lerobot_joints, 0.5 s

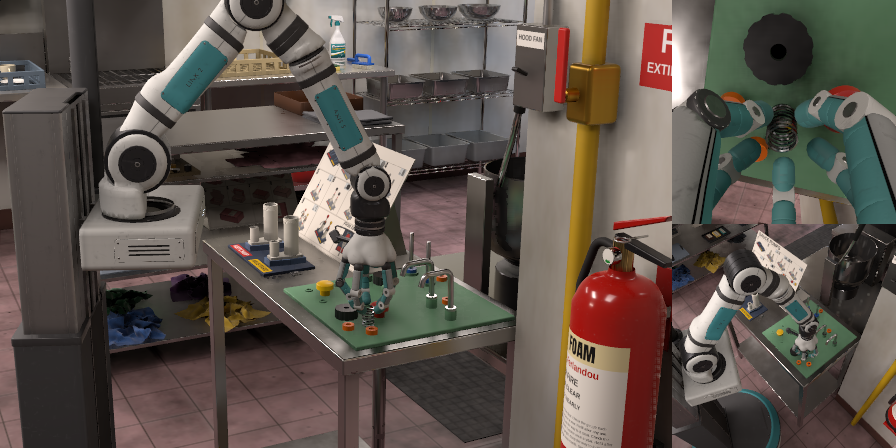R joints -5 32 121 1 27 19, 496 44 56, 0 1 -100, 97 -25 0, 37, tips 0 -27 147, 25 -8 147, 16 21 147, -15 21 147, -25 -8 147. Torso joints 744. Base. Camera 297 -1760 756, 7 96 -28, 100 -7 0
{"j1.pos": -5.5, "j2.pos": 31.7, "j3.pos": 121.3, "j4.pos": 0.8, "j5.pos": 27.0, "j6.pos": 19.4, "grip.pos": 23, "thumb_x.pos": 0.0, "thumb_y.pos": -26.6, "thumb_z.pos": 146.8, "index_x.pos": 25.2, "index_y.pos": -7.9, "index_z.pos": 146.7, "middle_x.pos": 15.6, "middle_y.pos": 21.2, "middle_z.pos": 147.0, "ring_x.pos": -15.5, "ring_y.pos": 21.0, "ring_z.pos": 146.9, "little_x.pos": -25.4, "little_y.pos": -7.9, "little_z.pos": 146.6, "t1.pos": 744.3, "forward.pos": 0.0, "left.pos": 0.0, "turn_left.pos": 0.0}

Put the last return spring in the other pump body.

{"j1.pos": -5.5, "j2.pos": 32.9, "j3.pos": 121.2, "j4.pos": 0.8, "j5.pos": 25.7, "j6.pos": 19.3, "grip.pos": 12, "thumb_x.pos": 0.0, "thumb_y.pos": -16.6, "thumb_z.pos": 144.9, "index_x.pos": 14.9, "index_y.pos": -5.1, "index_z.pos": 143.9, "middle_x.pos": 8.3, "middle_y.pos": 11.9, "middle_z.pos": 144.0, "ring_x.pos": -9.0, "ring_y.pos": 11.8, "ring_z.pos": 144.0, "little_x.pos": -14.5, "little_y.pos": -4.6, "little_z.pos": 144.1, "t1.pos": 744.4, "forward.pos": -0.1, "left.pos": -0.1, "turn_left.pos": 0.0}
